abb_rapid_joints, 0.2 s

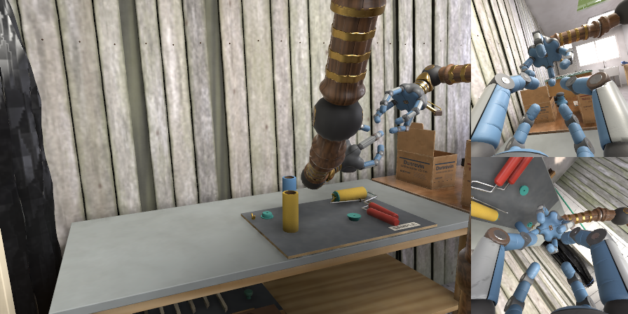R joints 72 50 -83 80 107 -90 -88, 615 -313 345, -11 84 -53, 1 54 84, 69, tips 0 -44 178, 44 -1 179, 2 45 179, -43 2 179. L joints -17 21 -11 42 129 -75 -8, 608 -236 283, 9 -93 36, -87 10 48, 61, tips 0 40 179, 39 0 179, 0 -40 179, -40 0 179. Torso joints 599. Base. Camera -390 669 491, 92 -35 -20, -36 -93 -4
T_ROB_R: MoveAbsJ [71.9,50.4,-83.2,79.8,107.5,-90.2,-87.6], vmax, fine, tool0;
T_ROB_R: g_MoveTo 69.5;
T_ROB_R: Set_thumb [0.0,-44.0,178.5];
T_ROB_R: Set_index [43.7,-1.5,179.0];
T_ROB_R: Set_middle [2.0,45.1,178.5];
T_ROB_R: Set_ring [-43.0,2.1,178.9];
T_ROB_L: MoveAbsJ [-17.1,20.7,-11.3,41.9,128.7,-74.9,-7.5], vmax, fine, tool0;
T_ROB_L: g_MoveTo 60.6;
T_ROB_L: Set_thumb [0.0,40.1,178.8];
T_ROB_L: Set_index [39.2,0.0,178.8];
T_ROB_L: Set_middle [0.0,-40.1,179.0];
T_ROB_L: Set_ring [-39.8,-0.1,178.7];
Set_torso [599.1];
Set_base [0.0,0.0,0.0];

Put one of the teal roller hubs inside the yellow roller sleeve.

T_ROB_R: MoveAbsJ [76.3,50.2,-85.3,86.2,104.8,-86.5,-77.2], vmax, fine, tool0;
T_ROB_R: g_MoveTo 67.5;
T_ROB_R: Set_thumb [0.0,-42.5,178.5];
T_ROB_R: Set_index [43.9,-1.1,178.7];
T_ROB_R: Set_middle [1.0,44.1,178.5];
T_ROB_R: Set_ring [-42.8,0.8,178.9];
T_ROB_L: MoveAbsJ [-13.0,22.7,-14.6,41.7,120.2,-76.8,-6.8], vmax, fine, tool0;
T_ROB_L: g_MoveTo 60.1;
T_ROB_L: Set_thumb [0.0,39.7,178.7];
T_ROB_L: Set_index [39.2,0.3,178.3];
T_ROB_L: Set_middle [0.0,-40.6,178.4];
T_ROB_L: Set_ring [-40.3,-0.1,178.7];
Set_base [-0.1,0.0,0.0];
